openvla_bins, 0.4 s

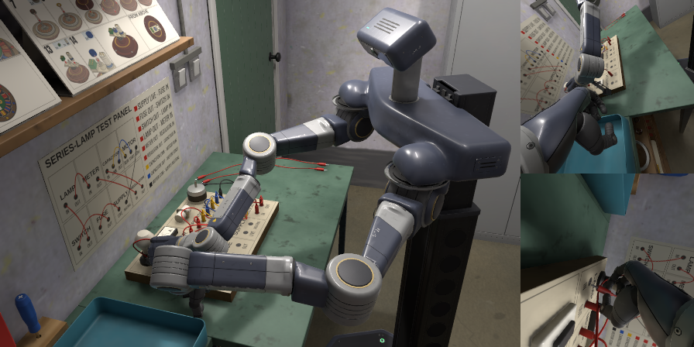R -271 226 1258, -23 8 97, -95 19 -24, 0, tips 17 36 106, 19 56 107, 7 45 62, -10 43 56, -22 42 50. L -128 282 961, 5 87 50, 4 50 -87, 10, tips 18 -30 106, 18 -65 108, 6 -44 75, -10 -40 66, -21 -39 59. Base. Camera 874, -5 -87 -50

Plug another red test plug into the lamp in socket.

130 132 127 128 128 128 0 128 124 130 127 131 130 128 128 128 128 128 128 128 128 128 128 128 128 128 128 128 26 128 128 128 128 128 128 128 128 128 128 128 128 128 128 128 128 128 128
